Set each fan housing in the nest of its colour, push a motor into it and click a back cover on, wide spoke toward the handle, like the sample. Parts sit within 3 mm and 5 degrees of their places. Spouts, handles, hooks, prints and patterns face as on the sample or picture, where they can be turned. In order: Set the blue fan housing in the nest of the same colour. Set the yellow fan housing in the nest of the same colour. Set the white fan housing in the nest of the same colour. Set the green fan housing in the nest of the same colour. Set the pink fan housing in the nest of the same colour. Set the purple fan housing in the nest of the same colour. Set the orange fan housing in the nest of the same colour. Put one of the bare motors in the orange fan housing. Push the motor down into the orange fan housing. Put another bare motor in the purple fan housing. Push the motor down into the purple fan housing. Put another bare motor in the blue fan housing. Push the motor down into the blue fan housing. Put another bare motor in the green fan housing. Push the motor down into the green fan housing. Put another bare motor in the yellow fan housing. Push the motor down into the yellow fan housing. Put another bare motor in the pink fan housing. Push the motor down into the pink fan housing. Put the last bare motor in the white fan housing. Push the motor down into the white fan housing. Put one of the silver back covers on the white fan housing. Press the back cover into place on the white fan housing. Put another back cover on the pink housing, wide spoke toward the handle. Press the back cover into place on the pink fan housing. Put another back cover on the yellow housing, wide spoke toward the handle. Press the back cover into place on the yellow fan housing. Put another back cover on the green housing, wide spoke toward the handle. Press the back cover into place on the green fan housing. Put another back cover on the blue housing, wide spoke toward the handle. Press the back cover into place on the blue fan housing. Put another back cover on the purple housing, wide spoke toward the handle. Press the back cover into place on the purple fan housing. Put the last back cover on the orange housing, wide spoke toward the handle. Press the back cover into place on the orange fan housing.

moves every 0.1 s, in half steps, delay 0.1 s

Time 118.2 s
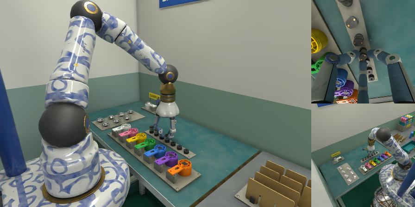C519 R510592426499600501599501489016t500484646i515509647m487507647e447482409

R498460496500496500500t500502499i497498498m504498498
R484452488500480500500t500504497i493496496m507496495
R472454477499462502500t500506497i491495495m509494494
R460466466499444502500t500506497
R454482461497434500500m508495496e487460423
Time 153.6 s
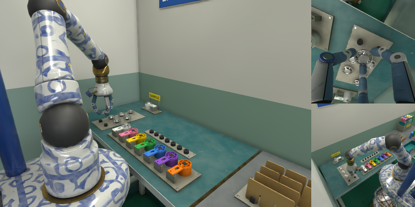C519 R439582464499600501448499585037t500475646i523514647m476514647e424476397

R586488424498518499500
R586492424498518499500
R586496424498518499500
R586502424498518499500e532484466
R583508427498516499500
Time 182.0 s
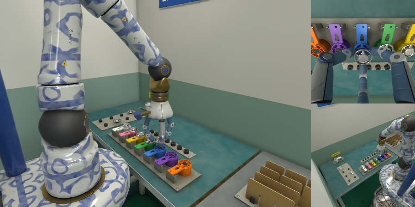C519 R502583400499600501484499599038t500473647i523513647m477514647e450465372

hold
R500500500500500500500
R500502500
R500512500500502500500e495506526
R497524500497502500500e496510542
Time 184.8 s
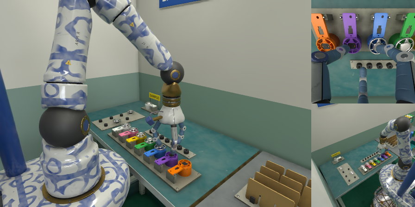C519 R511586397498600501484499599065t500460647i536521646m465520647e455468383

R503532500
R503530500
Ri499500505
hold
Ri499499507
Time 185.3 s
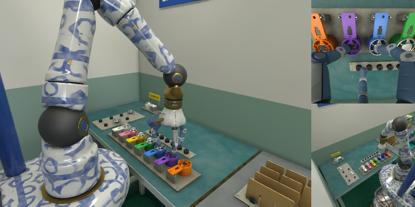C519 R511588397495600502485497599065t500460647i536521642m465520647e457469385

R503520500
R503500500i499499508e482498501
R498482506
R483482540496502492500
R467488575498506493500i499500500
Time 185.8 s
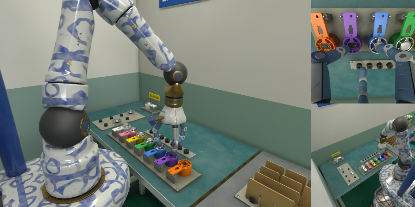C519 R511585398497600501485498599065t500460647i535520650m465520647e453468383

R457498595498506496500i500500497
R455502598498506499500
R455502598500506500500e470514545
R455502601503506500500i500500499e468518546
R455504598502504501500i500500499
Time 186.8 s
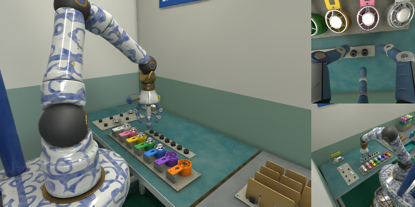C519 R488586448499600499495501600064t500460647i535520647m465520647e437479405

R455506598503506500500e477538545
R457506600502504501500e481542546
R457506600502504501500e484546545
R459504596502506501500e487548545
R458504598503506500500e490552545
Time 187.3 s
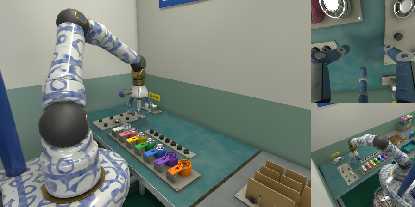C519 R475587474499600499500501600064t500460647i535520647m465520647e432491418

R459506599503506500500e494556545
R458508598502506501500e500562547
R459508596502506501500e508566546
R466510584e513562539
R474510565503504500500e515554531
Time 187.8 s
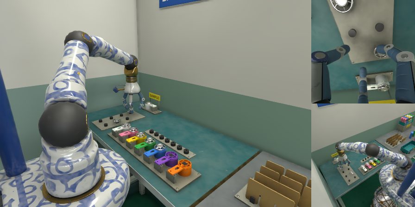C519 R464589500499600498506502600064t500460647i535520647m465520647e432508430

R486508537e510532517
Re504510505
hold
R503498500502500501500
R500502500t500504500i497499500m503498500
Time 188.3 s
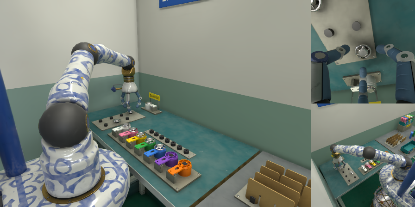C519 R461590506499600499507501600064t500460647i535520647m465520647e433512432

R501520498502502501500t500506500i495498500m505497500
R501536498t500506500
R503530500500502500500t500506500i496497500m505497500
Rt500506500i496497500m505497500
R500502500t500506500i496497500m505497500
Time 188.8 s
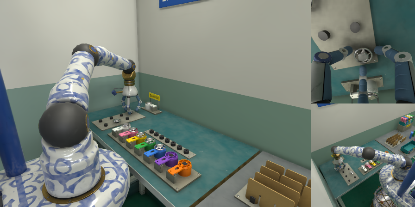C519 R462596506499600500509500600051t500468647i529517647m471517647e433514433

Rt500506500i496497500m505497500
Rt500506500i496498500m505497500
R501498498t500506500i495498500m505497500
Rt500502499i498499499m502499499
R500492500t500505497i494496497m506497497
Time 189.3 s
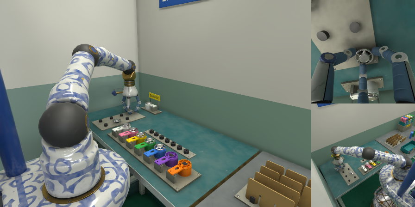C519 R462596506499600500509500600039t500475648i525515647m476514648e433514433

R501472498i493495497m508496496
R505452489m507496497
R519448457500498500500
R531456424500496500500e483426455
R539466402500494500500m506497498e483422448
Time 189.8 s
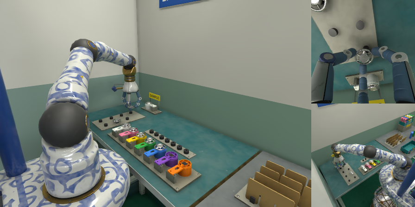C519 R464587500498600500508500600038t500475646i525514646m477513646e432503427

R541476396499494502500e493428445
R544484393497494500500
R545488392498492499500
R547490393498492499500
R547492393497494500500e513452448
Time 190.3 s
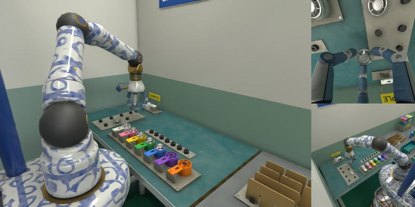C519 R475582473498600501501499600038t500475646i525514646m477513646e433485411

R545494392497494500500
R544494393498494499500
R547494393498494499500
R547496393498492499500e523466448
R548498391497492500500
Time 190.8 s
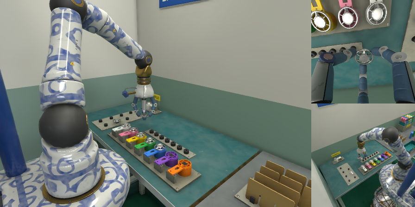C519 R487580446498600502496498600038t500475646i525514646m477513646e439474396

R545500392497494500500
R545500392498494499500
R547500393497494498500
R548502391497494498500
R547504393498494499500e524490461
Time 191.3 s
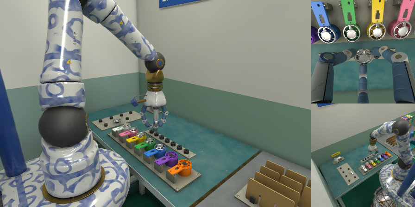C519 R499581418498600501489499599038t500475646i525514646m477513646e447467382

R547506393498494499500e522494469
R545508394497494500500e523496479
R540512408497494500500e523500492
R532514429498496499500e519502504
R517510460
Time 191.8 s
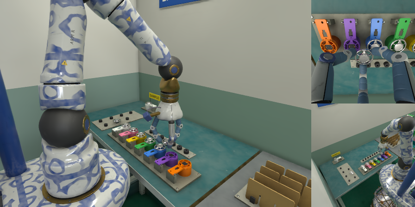C519 R510583392498600502484498599038t500475646i525514646m477513646e453466377

R506504485
hold
hold
hold
hold
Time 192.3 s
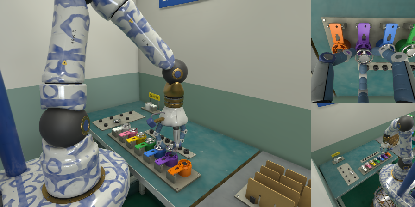C519 R512584389498600501484499599038t500475646i525514646m477513646e454467377

R500512500
R500522497
R500524497
R500518497
R500514500
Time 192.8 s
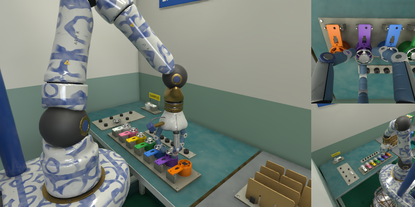C519 R512588388498600501484499599038t500475646i525514646m477513646e456468381

R500508500
hold
R500500500
hold
hold
R500500500500496500500t500504499i495497498m504497499
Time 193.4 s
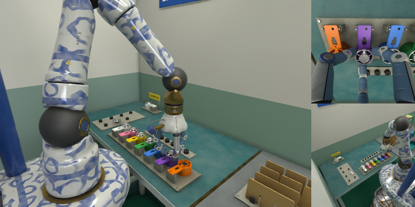C519 R512589388498600501484499599038t500475646i525514646m477513646e457468382

R500502500t500501500i498499500m501499500
R500502500500496500500t500499500i501500500m500501500
Rt500499500i501501500m499501500
Rt500498500i502501500m499501500
R500498500t500498500i502501500m498501500
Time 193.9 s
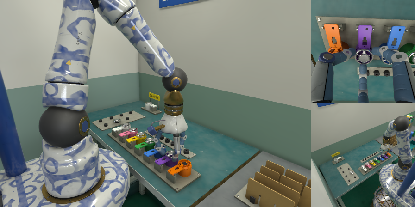C519 R512590388498600501481499598041t500474647i526515647m475514647e457468382

R500486500t500493500i505503500m495503500
R503476500t500488500i509505500m491505500
R518476493500502500500t500489500i507504500m492505500
R534484488m494503500
R542494486498502499500i501501500
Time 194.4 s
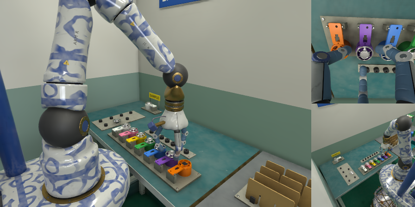C519 R514586388498600501482499598062t500461647i534520647m467519647e457468380

R541502488498502499500
R526516492e522516531
R511526495e517514527
R501528498
R503532500
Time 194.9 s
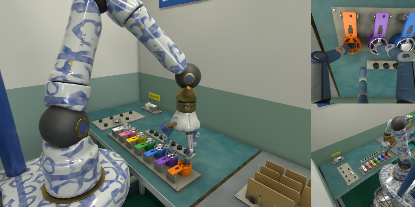C519 R521587386497600501483498598065t500460647i535521644m465520647e462471386

R503530500
Ri500499505
Ri500499507
hold
R503520500i500499508
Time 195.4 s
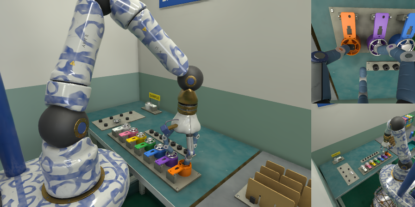C519 R521588386495600502483497598065t500460647i535521643m465520647e463472387

R503498500
R498478506i501499507
R471480536
R442488569498500493500i500500499
R429496587i499500497e447486491
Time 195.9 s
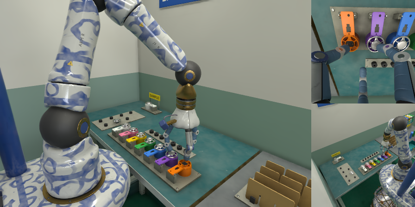C519 R517584390498600501483499599065t500460647i536520651m465520647e455468382

R428498588i499500497e454492498
R428498588i500500498
R428498588
R429498590
R428498588
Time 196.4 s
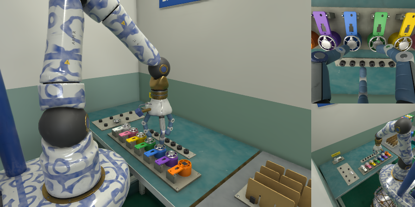C519 R498584413500600499483501599064t500460647i535520647m465520647e445468383

R428500588e464510526
R428500588e461514533
R429500590e462516534
R429498590e464518536
R429500590e463522537
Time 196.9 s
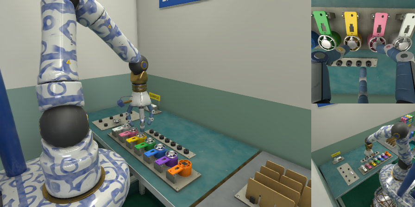C519 R479584436500600499483501599064t500460647i535520647m465520647e435471391

R428502588502498501500e463524540
R428504588e463528540
R428504588e464532543
R430510588e466538547
R432516586e467542548
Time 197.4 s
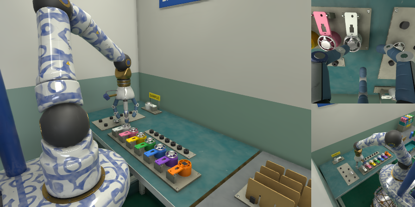C519 R459584459500600499482501598064t500460647i535520647m465520647e424479402

R440528575e473544547
R453534560e481542543
R475526534
hold
R502500501
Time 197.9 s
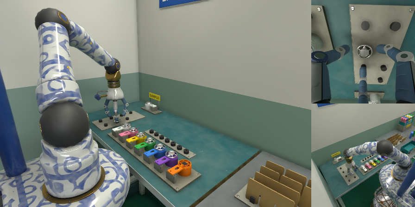C519 R447591474500600499482501598064t500460647i535520647m465520647e419488410

hold
R502502501t500503500i497498500m503499500
R503518500500500503500t500505500i495497500m505498500
R503534500500502503500t500505500i495497500m505497500
R502530501t500505500i495497500m505497500
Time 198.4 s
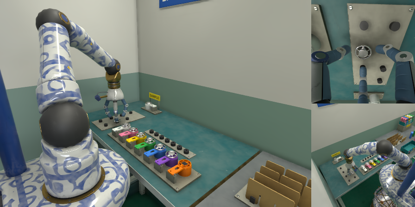C519 R448593474498600499482500598057t500463647i532518647m468519647e420489412

Rt500505500i495497500m505497500
R500502500t500505500i495497500m505497500
Rt500505500i495497500m505497500
Rt500505500i495497500m505497500
Rt500505500i495497500m505497500
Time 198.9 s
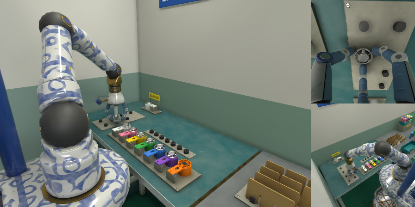C519 R447596474498600499483500599041t500471647i525514647m475514647e420489413

R500498500t500501500i499500500m502499500
R500492500t500504499i494497498m505497498
R501474498t500506497i492495496m507496496
R506454492t500506498m507496497
R525450466e509466464
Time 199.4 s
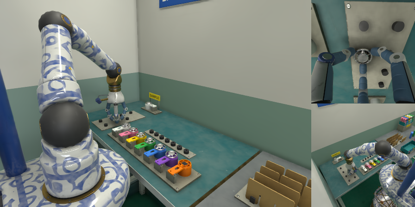C519 R448593474498600500483500599038t500473647i523513647m477513646e421487410

R545456439e517456453
R560466422m506497498e528454449
R564476416e533456448
R565484411e535460449
R566488410e536464452
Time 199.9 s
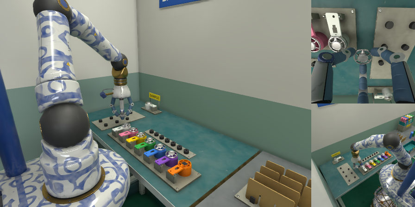C519 R461583457498600500483499598038t500473647i523513647m477513646e428475397

R566490410e537468453
R568492411e538472451
R568494411e537478453
R568494411e537480453
R568496411e536482454
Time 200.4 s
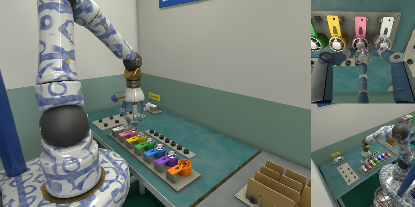C519 R478581434498600501483499598038t500473647i523513647m477513646e439468383

R566496410e534486458
R566498410e530488462
R568498411498502499500e529492471
R569500409e525496479
R568502411e523500489
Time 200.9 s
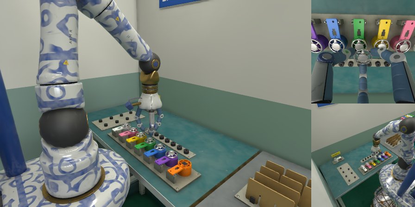C519 R496580410498600501483499599038t500473647i523513647m477513646e447465374

R568504411e522502504
R569504409e524504518
R569506409e530508527
R567508413i494495498e538514533
R557512425e542516534
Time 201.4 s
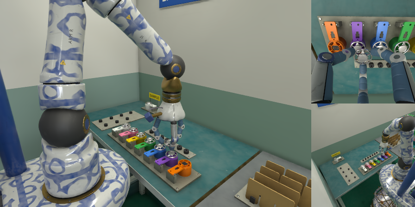C519 R513581387498600501484498599038t500473647i523513647m477513646e455467378

R545514442
R525512466
R509504487
R501500498
hold
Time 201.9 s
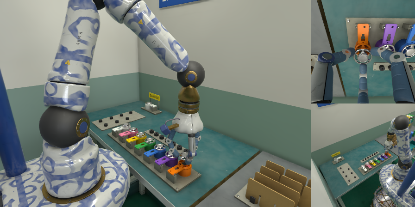C519 R521584377498600501483499599038t500473647i523513647m477513646e460469381

R500502500
R500512500497504500500
R502522501496506502500
R500522503497504500500
R500518500
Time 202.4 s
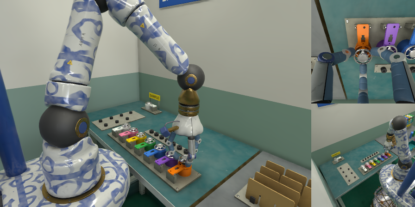C519 R521587378497600499486501599038t500473647i523513647m477513646e463471385

R498512499
R500508500
hold
Rt500506498m505496498
hold
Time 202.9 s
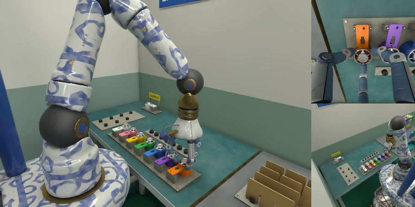C519 R521589378498600499486501599038t500473647i523513647m477513646e464471386

hold
R500502500500498500500t500503499i496498499m503498499
Rt500500501i500500501m500501500
R500502500500498500500t500499500i501500500m499501500
Rt500498500i501501500m499501500
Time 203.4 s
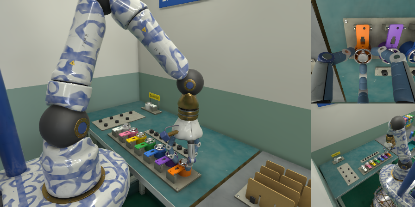C519 R521590378498600499485501599040t500472647i524513648m476514647e464471386

Rt500498499i502501499m498501500
R500496500t500497500i503501500m497501500
R500486500t500492500i507504500m493504500
R497476498t500490500i509506500m490505500
R485476487
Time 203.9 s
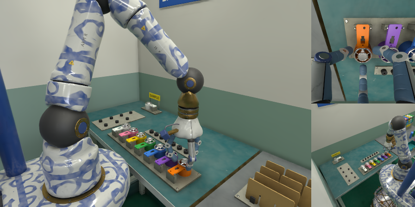C519 R521587377498600499485501599056t500463647i531517647m470518647e462470384

R471484476501502498500i504503499
R462494470e470482456
R465502474501502498500e477486461
R477516483e495496486
R492526494e513506517
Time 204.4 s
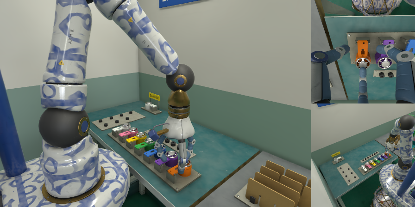C519 R514586371500600500486500599065t500460647i535520646m465520646e456466374

R498528499e519510529
R496530499e524514532
R494528498m498500504e520514530
R494524498m497500506e519514531
Rm497500508e518514533
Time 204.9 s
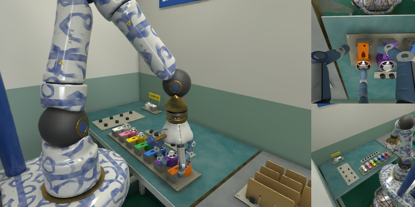C519 R514588371503600503486498599064t500460647i535520646m467521641e457466374

hold
R494516498m496500509
R494490501493500510500m495500509
R494460501m495500509
R496432502494500508500m495501505
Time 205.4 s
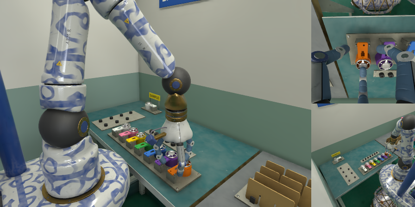C519 R514585372501600502486498599066t500459647i535520646m463520650e454465369

R496414499m501500499e478490330
R499412494m503500496e484504347
R504414495497502500500m503500496e477512399
R500440500e483510448
R501472498e493502482
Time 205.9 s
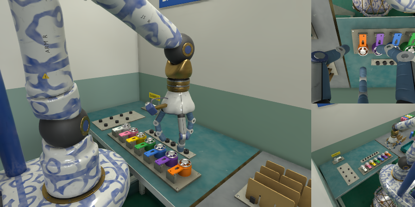C519 R513564371500600500486500599065t500459647i535520646m465520647e449466336

R500492500
hold
hold
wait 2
R499502502
hold
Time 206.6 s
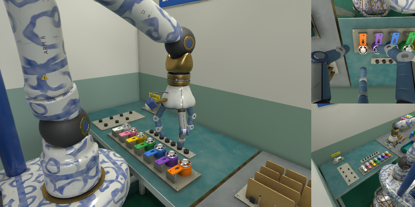C519 R513563371499600500486500599065t500459647i535520646m465520647e449466336

hold
hold
hold
hold
hold
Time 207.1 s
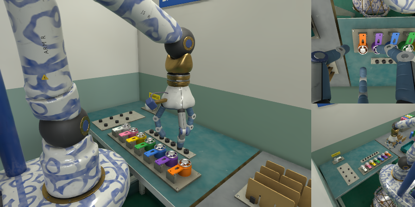C519 R513563371499600500486500599065t500459647i535520646m465520647e449466336

hold
hold
hold
hold
hold
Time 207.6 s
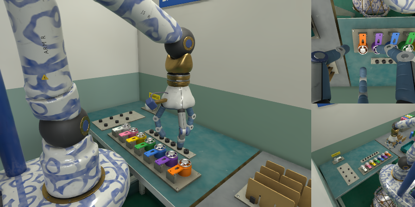C519 R513563371499600500486500599065t500459647i535520646m465520647e449466336

done
